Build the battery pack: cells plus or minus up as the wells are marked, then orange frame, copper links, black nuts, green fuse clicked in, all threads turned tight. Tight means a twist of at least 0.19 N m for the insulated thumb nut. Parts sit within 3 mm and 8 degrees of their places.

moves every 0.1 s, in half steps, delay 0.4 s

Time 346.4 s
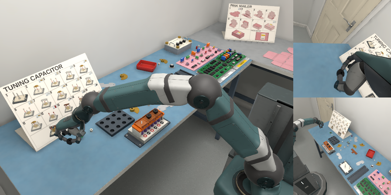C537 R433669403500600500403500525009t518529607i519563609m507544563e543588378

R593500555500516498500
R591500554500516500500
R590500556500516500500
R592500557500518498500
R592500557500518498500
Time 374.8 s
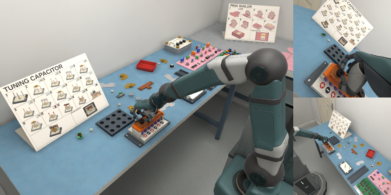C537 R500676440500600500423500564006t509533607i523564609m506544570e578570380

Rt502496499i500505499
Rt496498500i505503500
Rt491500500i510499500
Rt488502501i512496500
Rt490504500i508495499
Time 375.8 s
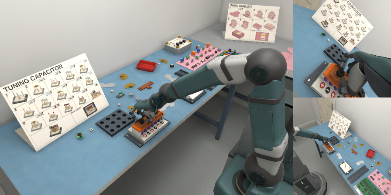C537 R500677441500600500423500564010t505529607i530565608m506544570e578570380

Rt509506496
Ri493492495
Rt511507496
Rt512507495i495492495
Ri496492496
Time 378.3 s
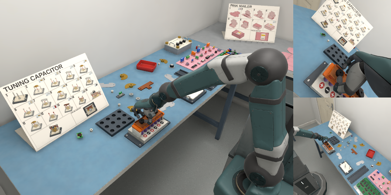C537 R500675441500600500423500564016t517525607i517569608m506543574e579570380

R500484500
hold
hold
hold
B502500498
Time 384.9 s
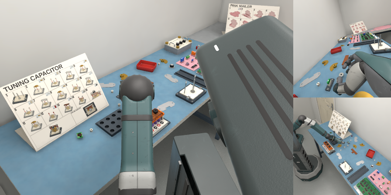C537 R481677500441555559571500571017t517524607i517570608m506543574e497593380

R482516525500498500500
R473526541500496500500
R466534552500496500500
R464538554500496500500
R464536552500496500500
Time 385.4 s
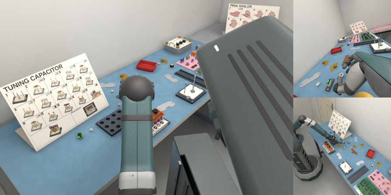C537 R481677501441554559571500571017t517524607i517570608m506543574e496594381

R465532538500496500500
R467530520502496500500
R478526506502496500500
R488524497
R495520495
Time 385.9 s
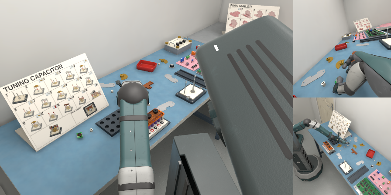C537 R472686514438555556568500574017t517524607i517570608m506543574e493608391

R498514498
hold
hold
hold
Rt501505500i501495500
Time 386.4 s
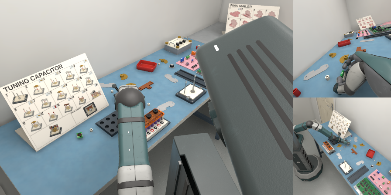C537 R466693516437554555566500575017t517524607i517570608m506543574e490614394

hold
Ri500495500
Ri500495500
Rt500501500i500495500
Rt500502500i501495500
Rt500503500i501494500
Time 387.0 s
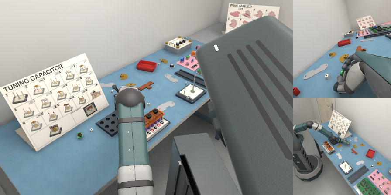C537 R466694516437554555566500575012t518527607i518566608m506543574e490615395

Rt499500499i500498499
Rt500501498m500500498
Ri500499498m500500497
Rt501504499i501497499m500500497
Rt500503500m500500497
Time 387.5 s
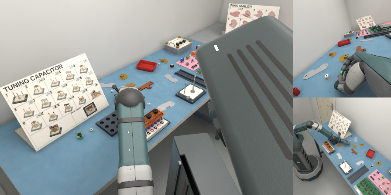C537 R466694516437554555566500575007t518530607i518561609m506543574e490615395

hold
hold
hold
R500496500
R500494500
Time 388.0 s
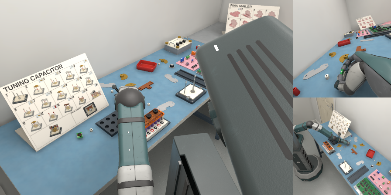C537 R466694516437554555566500575006t518530606i518561608m506543570e490615395

R504486499
R509478496500502500500
R521466488
R531458480500504500500
R540446474500506500500
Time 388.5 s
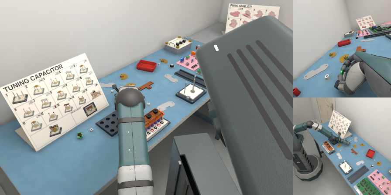C537 R466693516437554555566500575006t518530607i519561608m506543569e490614394

R544440468500506500500
R537438461500504500500
R528442455500504500500
R519454441
R512468423
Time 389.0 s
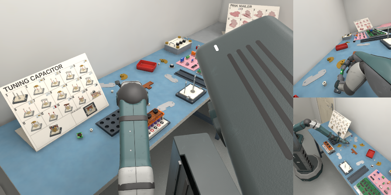C537 R473684512438554557568500573006t518530607i519561608m506543569e493605389

R509478410
R510484406498500500500
R510488408
R506490415
R503492437500500500500t501502499m500500499
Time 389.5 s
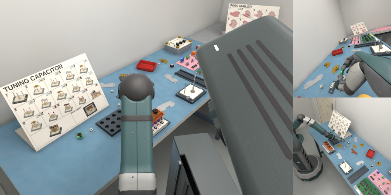C537 R480671499440554559570500571006t518531607i519561608m506543569e497589376

R503496460
R500498482
hold
hold
hold
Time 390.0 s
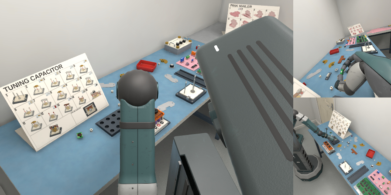C537 R483666474441554560571500570006t518531607i519561608m506543569e498577360

hold
B495500506
B486500517
B475499529
R502500500 B466499540
B458498549
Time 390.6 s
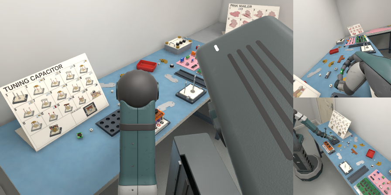C537 R483666472441554560571500571006t518531607i519561609m506543568e498576358

R498500500 B451498558
B444497565
B440496572
B437496576
B436496575
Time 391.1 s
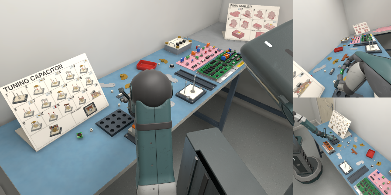C537 R478666470434554552562500579006t518531607i519561609m506543568e507576360

B436495575
B438495575
B441496569
B446497561
B453497555
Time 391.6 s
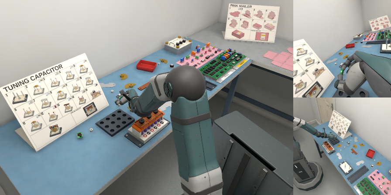C537 R471666465422554532538500592006t518531607i519561609m506543568e528576367

B461498547
B470498536
R500500500 B479499524
B489499512
R500500500 B495499504
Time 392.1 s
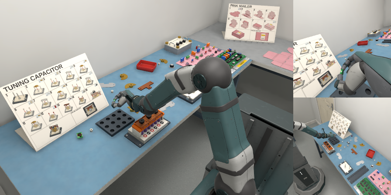C537 R465666459417554511513500599006t518531607i519561609m506543568e546576378

B495499502
B489499502
B481499501
B475499498
B469499496
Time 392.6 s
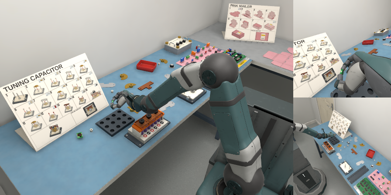C537 R464666458416554505506500600006t518531607i519561609m506543568e551576383

B463500495
B458500495
B453500496
B448500497
B444500496
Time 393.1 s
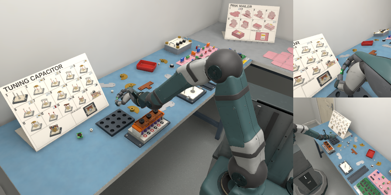C537 R469666465416554504505500600006t518531607i519561609m506543568e557576392

B440500496
B436501496
B433501497
B431501498
B429501499
